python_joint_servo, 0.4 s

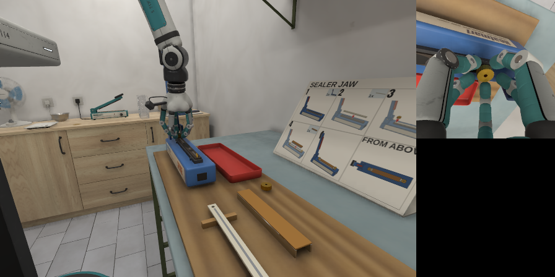R joints -6 53 108 31 23 -85, 531 104 105, -2 20 -98, 48 86 17, 32, tips 0 -24 146, 22 -7 146, 14 20 146, -15 20 146, -23 -8 146. Torso joints 868. Camera 473 -615 266, 22 94 -25, 97 -24 -4
arm.servo_j([-0.108, 0.916, 1.877, 0.549, 0.403, -1.476])
arm.gripper.move(0.032)
arm.move_thumb(0.000, -0.024, 0.146)
arm.move_index(0.022, -0.007, 0.146)
arm.move_middle(0.014, 0.020, 0.146)
arm.move_ring(-0.015, 0.020, 0.146)
arm.move_little(-0.023, -0.008, 0.146)
torso.move(0.868)

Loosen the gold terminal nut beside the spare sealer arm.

arm.servo_j([-0.105, 0.919, 1.872, 0.550, 0.412, -0.625])
arm.gripper.move(0.034)
arm.move_thumb(0.000, -0.025, 0.146)
arm.move_index(0.023, -0.007, 0.146)
arm.move_middle(0.015, 0.021, 0.146)
arm.move_ring(-0.015, 0.019, 0.146)
